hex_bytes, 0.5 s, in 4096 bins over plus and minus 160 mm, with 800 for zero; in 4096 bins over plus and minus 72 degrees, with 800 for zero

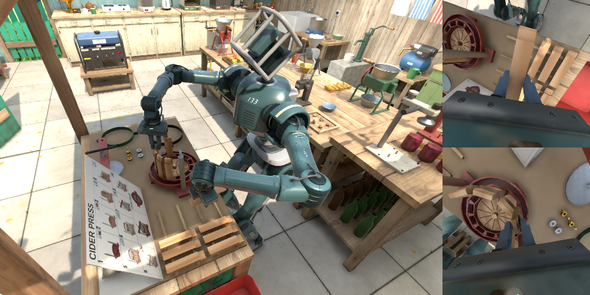R -267 672 802, -1 100 -8, -100 -1 7, 19. L -33 650 510, -3 93 37, 53 32 -79, 29. Base. Camera 846, 3 64 77, 100 -5 0

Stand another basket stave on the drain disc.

8456D23ED7808EA536C1B74D3FA36C96E8FD6C6D1E800800800
